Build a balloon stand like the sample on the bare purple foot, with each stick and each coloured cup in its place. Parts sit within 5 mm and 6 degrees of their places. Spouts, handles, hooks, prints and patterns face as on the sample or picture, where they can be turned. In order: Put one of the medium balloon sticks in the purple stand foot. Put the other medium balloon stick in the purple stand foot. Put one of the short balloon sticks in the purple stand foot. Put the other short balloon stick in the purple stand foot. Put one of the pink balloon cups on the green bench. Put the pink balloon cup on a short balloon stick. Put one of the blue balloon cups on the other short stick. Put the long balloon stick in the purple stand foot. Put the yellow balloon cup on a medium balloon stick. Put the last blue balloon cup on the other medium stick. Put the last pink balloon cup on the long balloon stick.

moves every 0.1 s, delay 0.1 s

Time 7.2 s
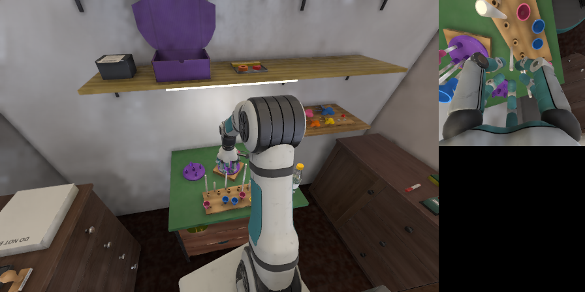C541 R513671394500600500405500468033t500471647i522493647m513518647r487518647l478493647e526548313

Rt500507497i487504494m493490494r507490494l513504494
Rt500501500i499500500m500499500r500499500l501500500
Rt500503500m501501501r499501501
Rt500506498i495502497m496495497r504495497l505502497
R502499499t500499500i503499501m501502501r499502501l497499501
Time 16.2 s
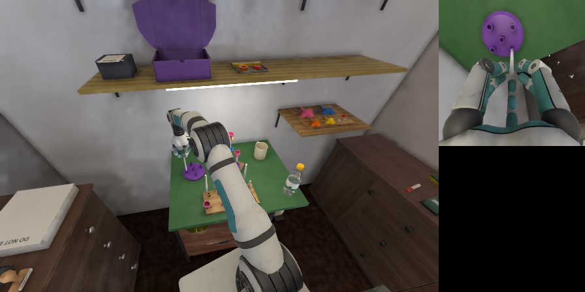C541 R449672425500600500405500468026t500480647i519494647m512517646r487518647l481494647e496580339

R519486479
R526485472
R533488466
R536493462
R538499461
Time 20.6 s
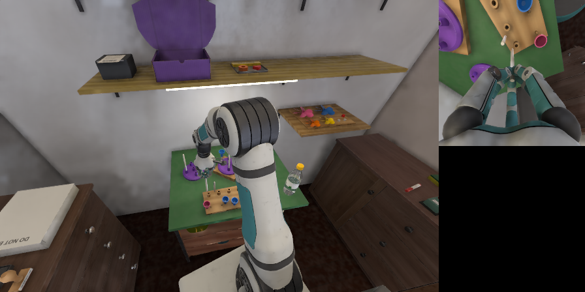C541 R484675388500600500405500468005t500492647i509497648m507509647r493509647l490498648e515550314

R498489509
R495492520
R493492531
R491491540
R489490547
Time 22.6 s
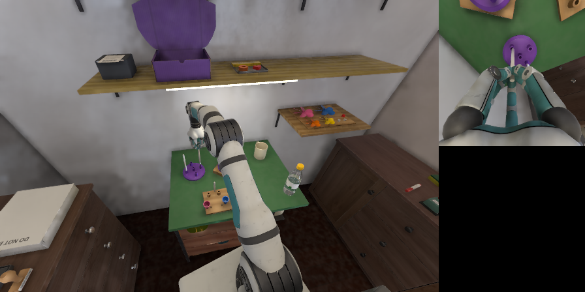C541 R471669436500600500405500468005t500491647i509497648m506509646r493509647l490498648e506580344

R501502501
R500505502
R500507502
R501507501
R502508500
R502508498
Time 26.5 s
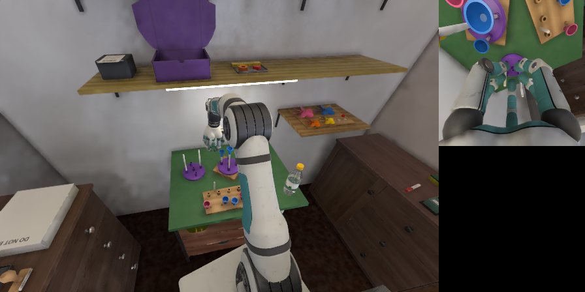C541 R496657421495600498404494472025t500479647i519494646m512516647r488517647l480494647e520559329

R547490476497503504500
R547492476497503504500
R547494476497503503500
R547496476497503503500
R548498476497503504500
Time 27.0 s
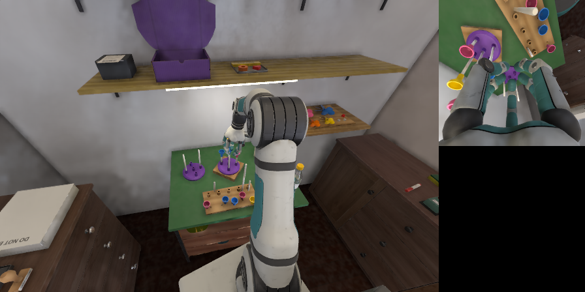C541 R521653408487599494403486478025t500479647i519494646m512516647r488517647l480494647e531550318

R547501477498503504500
R542506479498503503500
R536512481497503502500
R527520486498502502500
R518527491498502502500
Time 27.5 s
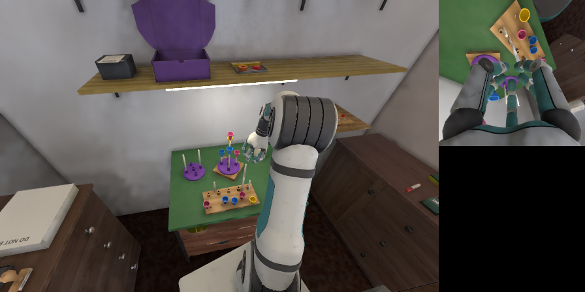C541 R544655396479597491404478485025t500479647i519494646m512516647r488517647l480494647e540548313

R509537495498502502500
R503545497498502502500
R500545499499502502500
R499540500
R499532499500501501500
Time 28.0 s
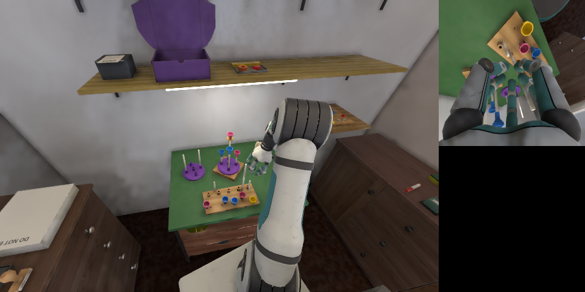C541 R549676394475596488404473489025t500479647i519494646m512516647r488517647l480494647e545554322

R500524498
R500516499
R500509499500500500500
R500504499
hold
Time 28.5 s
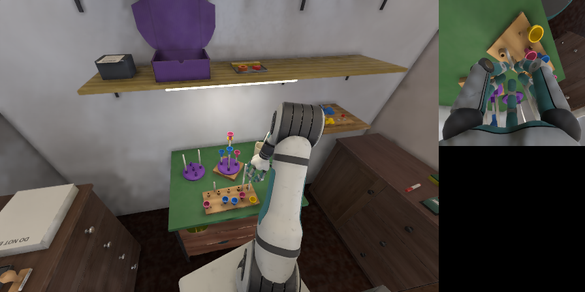C541 R549689394473596488404472490025t500479647i519494646m512516647r488517647l480494647e547559329

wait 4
R499499499
hold
hold
hold
R498504498
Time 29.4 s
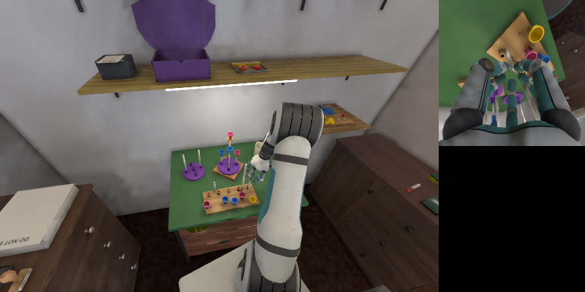C541 R549689394473596488404472490025t500479647i519494646m512516647r488517647l480494647e547560329

R497509497
R496514497
R495516497
R496513497
R498507497
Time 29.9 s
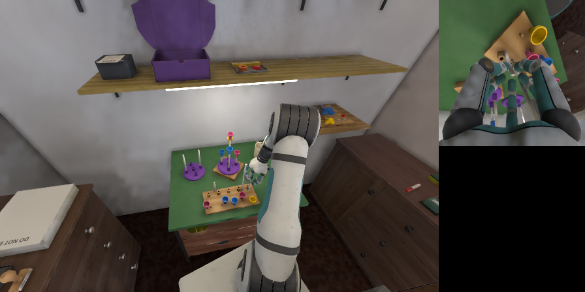C541 R547695393473596488404472490025t500479647i519494646m512516647r488517647l480494647e546562332

R499503498
hold
hold
R500499499
Rt500503500i499500500m499498500r501498500l502500500
R500500499t500506500i496501500m497496500r503495500l505501500
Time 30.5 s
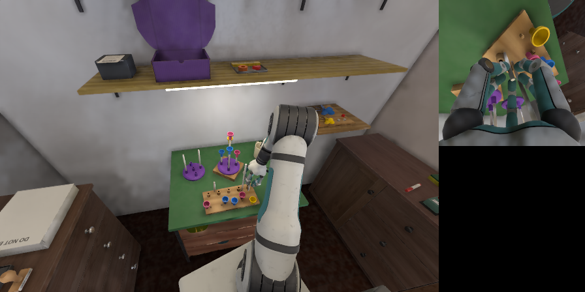C541 R546697393473596488404472490025t500479647i519494646m512516647r488517647l480494647e546563333

Rm497496500
R500500499t500506500i495502500m497495500r504495500l505502500
Rt500506500i495502500m497495500r504495500l505502500
Rt500506500i495502500m497495500r504495500l505502500
Rt500506499i495502499m496495499r504495499l506502499
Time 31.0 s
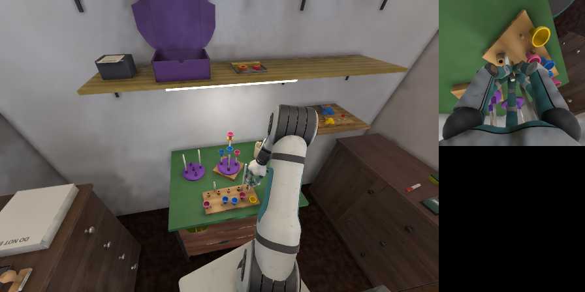C541 R546697393473596488404472490010t500488647i514495647m508511647r492511648l487496647e546563333

Rt500501499i495502500m496495499r501498499l506502499
Ri494502500m499499499l507502500
Ri494502499l501500499
R500499499i491503500
R500495499t500504498i493502496m494493496r504494496l508502495
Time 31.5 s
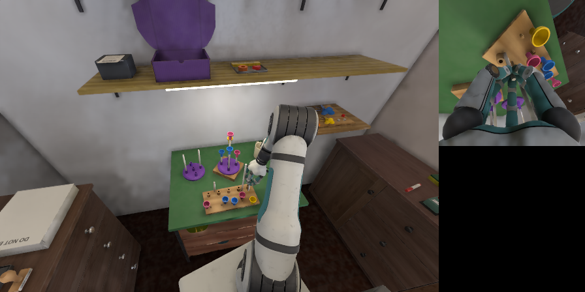C541 R546697393473596488404472490009t500489647i510497649m508510648r493510648l489497648e546563333

R500488499t500508496i489503492m492489493r507490493l513504493
R500478499i490504491
R500468499m493491494r507491494
R501458498
R502452496r506491495
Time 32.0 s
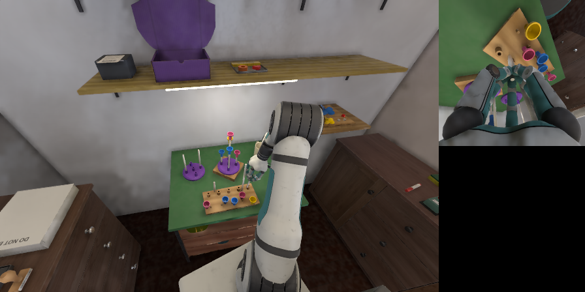C541 R546686393474596488404472490005t500490646i509497648m506508647r494509647l490497648e545558328

R504450493
R505452490t500507496m492490493r507490493l513504492
R504457488500500499500t500508496i488504493m491489493r508489493l515505492
R502464487t500509495i487505492m491488492r508488492l516505491
R495473488500500499500
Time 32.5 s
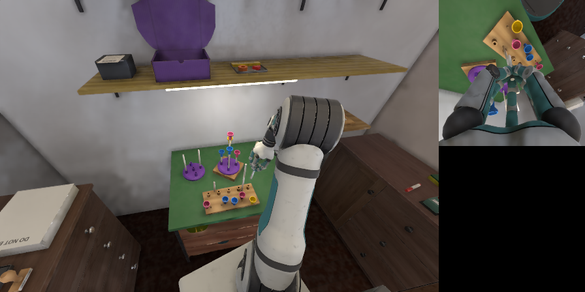C541 R548661388475596489404473490004t500490646i509496648m506508647r494509647l490497648e542548313

R488481490501500498500t500508496i489504494m491490493r507490493l514505492
R476488496501500497500t500506497i491503495m492492494r506491495l512505493
R466493502501500497500
R457497507501500496500t500507496r506491494
R452498511502500495500
